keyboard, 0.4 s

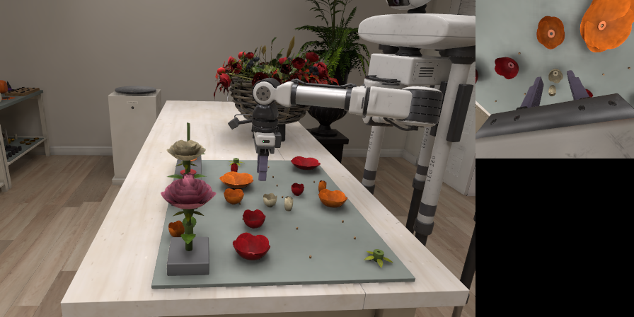R 80 370 938, -1 100 0, -2 0 100, 48. Base. Camera 1381, 1 33 94, 100 -4 0

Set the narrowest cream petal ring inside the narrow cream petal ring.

> d22 f40 s3 q2
